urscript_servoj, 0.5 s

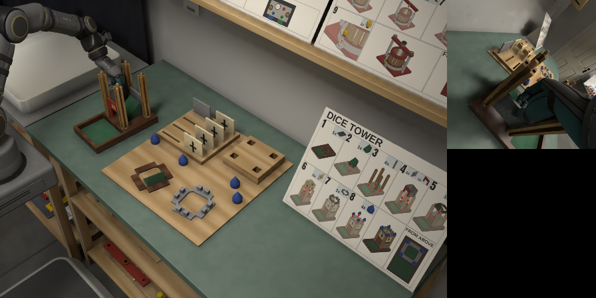R joints -27 40 -7 85 -31 68 124, 517 80 116, 3 4 -100, 5 -100 -4, 2, tips 13 33 104, 18 48 104, 3 46 102. Torso joints 579. Base. Camera -201 -1159 1119, 51 53 -68, 71 -70 0
servoj([-0.4740, 0.6990, -0.1205, 1.4878, -0.5434, 1.1955, 2.1727])
rq_move(249)
set_thumb([0.013, 0.033, 0.104])
set_index([0.018, 0.048, 0.104])
set_middle([0.003, 0.046, 0.102])
set_torso([0.579])
set_base([0.000, 0.000, 0.0000])

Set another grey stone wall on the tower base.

servoj([-0.4475, 0.7341, -0.0840, 1.4945, -0.5734, 1.1639, 2.2122])
rq_move(255)
set_thumb([0.014, 0.040, 0.101])
set_index([0.017, 0.043, 0.102])
set_middle([0.004, 0.043, 0.100])
